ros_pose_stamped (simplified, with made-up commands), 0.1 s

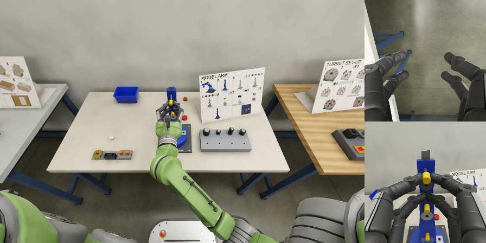R 527 45 356, 100 -1 0, -1 -100 0, 7, tips 19 -9 146, 18 14 146, -18 6 146, -18 -4 146. L 186 604 202, 0 -1 -100, -100 0 0, 58, tips 18 37 146, 18 -37 147, -18 -37 147, -18 37 147. Base. Head 0 52. Camera 106 2 804, 61 -1 -79, -1 -100 0
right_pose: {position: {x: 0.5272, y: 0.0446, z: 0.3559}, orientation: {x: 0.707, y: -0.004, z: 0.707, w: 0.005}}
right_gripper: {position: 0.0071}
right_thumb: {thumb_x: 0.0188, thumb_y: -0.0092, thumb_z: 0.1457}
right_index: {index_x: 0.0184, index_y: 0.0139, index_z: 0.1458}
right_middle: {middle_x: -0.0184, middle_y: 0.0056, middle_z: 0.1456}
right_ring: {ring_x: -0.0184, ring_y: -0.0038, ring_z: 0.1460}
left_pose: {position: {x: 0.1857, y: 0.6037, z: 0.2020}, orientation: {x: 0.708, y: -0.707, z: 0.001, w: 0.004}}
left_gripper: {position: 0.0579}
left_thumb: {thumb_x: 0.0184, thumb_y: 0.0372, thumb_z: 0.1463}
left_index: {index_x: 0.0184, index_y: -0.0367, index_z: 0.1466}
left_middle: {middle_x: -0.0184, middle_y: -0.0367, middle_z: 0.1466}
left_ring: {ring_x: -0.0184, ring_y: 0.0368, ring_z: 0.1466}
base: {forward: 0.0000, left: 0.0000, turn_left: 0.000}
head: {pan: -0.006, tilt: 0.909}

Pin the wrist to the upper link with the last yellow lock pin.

right_pose: {position: {x: 0.5341, y: 0.0446, z: 0.3565}, orientation: {x: 0.707, y: -0.004, z: 0.707, w: 0.005}}
right_gripper: {position: 0.0000}
right_thumb: {thumb_x: 0.0187, thumb_y: 0.0160, thumb_z: 0.1312}
right_index: {index_x: 0.0184, index_y: -0.0221, index_z: 0.1248}
right_middle: {middle_x: -0.0184, middle_y: -0.0277, middle_z: 0.1224}
right_ring: {ring_x: -0.0184, ring_y: 0.0318, ring_z: 0.1203}
left_pose: {position: {x: 0.1857, y: 0.6038, z: 0.2020}, orientation: {x: 0.708, y: -0.707, z: 0.001, w: 0.003}}
left_gripper: {position: 0.0583}
left_thumb: {thumb_x: 0.0184, thumb_y: 0.0373, thumb_z: 0.1464}
left_index: {index_x: 0.0184, index_y: -0.0369, index_z: 0.1467}
left_middle: {middle_x: -0.0184, middle_y: -0.0369, middle_z: 0.1467}
left_ring: {ring_x: -0.0184, ring_y: 0.0371, ring_z: 0.1467}
base: {forward: 0.0001, left: 0.0000, turn_left: 0.000}
